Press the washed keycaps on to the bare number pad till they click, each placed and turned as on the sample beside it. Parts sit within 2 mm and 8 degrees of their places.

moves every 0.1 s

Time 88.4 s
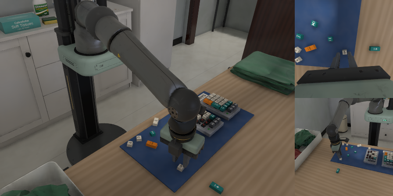C535 R524641370508599511582500442024e463558430

R501502501
R502508501500501500500
R504515501
R504516501
R502512501
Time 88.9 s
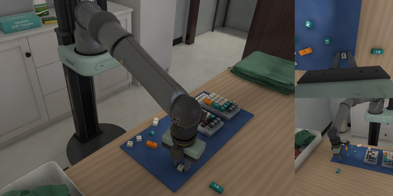C535 R525646371508599512581500442024e464561430

hold
R500502500500500500483
hold
hold
hold
R499498499
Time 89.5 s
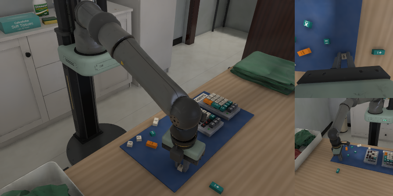C535 R525647371508599511581500442016e465562430

R499490498
R499481499500502500500
R503480508500508501500
R508485519499516502500
R516491535499529502500
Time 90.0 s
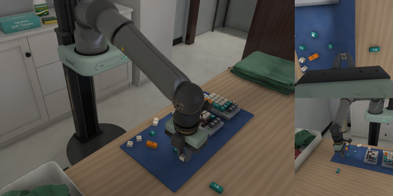C535 R528639376508599509569500427016e463553432

R522493548499541502500
R524490553499546502500
R524486554499548502500
R524491554499548501500
R524498554499547499500
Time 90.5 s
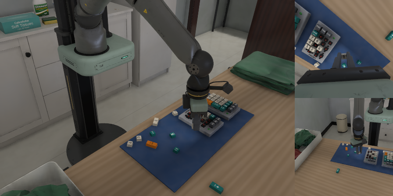C535 R541635406509600497487499401016e472527448

R524502554500547498500e529476538
R523503552500545497500
R518505539500535497500
R511505525500523498500
R505504511500511499500
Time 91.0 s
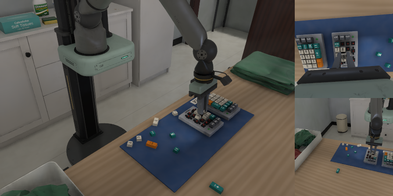C535 R550637427510599490430500428016e486518466

R502501504
hold
hold
R500503499
R499505498500500501500
R499505499
